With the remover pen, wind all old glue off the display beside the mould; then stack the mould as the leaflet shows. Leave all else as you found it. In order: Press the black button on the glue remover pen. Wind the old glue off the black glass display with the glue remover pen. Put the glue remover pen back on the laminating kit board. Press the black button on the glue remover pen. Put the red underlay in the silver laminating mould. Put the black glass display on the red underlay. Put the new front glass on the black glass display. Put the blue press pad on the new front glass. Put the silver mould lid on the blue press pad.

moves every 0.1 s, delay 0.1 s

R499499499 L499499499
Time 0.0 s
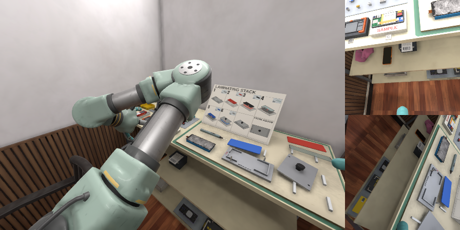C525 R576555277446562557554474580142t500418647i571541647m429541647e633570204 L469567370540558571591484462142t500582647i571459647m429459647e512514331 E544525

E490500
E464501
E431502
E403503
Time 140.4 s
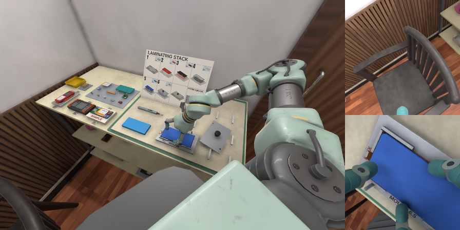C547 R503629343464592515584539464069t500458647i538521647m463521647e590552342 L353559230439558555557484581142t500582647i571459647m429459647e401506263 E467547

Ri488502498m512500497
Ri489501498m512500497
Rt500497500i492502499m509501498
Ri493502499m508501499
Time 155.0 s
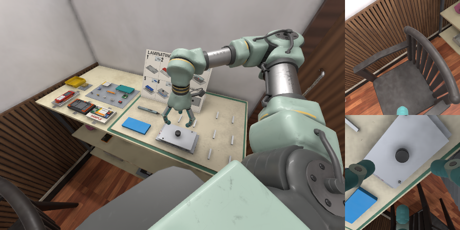C547 R507601341500600501483501401074t500455647i539523647m461523647e576534347 L354558230439558555557484581142t500582647i571459647m429459647e401506263 E467547

hold
hold
hold
hold
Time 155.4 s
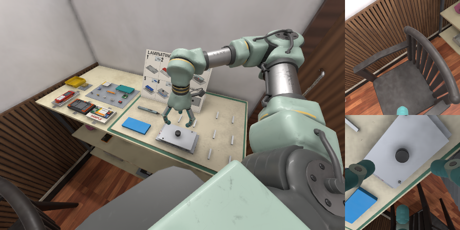C547 R507601341500600501483501401074t500455647i539523647m461523647e576534347 L354558230439558555557484581142t500582647i571459647m429459647e401506263 E467547

done
